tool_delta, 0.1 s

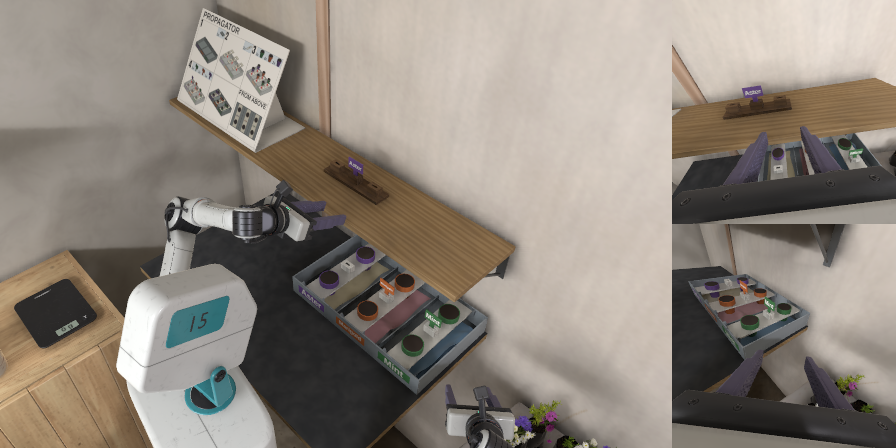R 292 1136 702, 7 57 82, 100 0 -8, 76. L -19 887 1041, 66 43 62, 68 0 -73, 60. Base. Camera 2153, 0 66 75, 100 1 0

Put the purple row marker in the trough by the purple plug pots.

R500500500500500500500 L521467501500500500500 B500500500
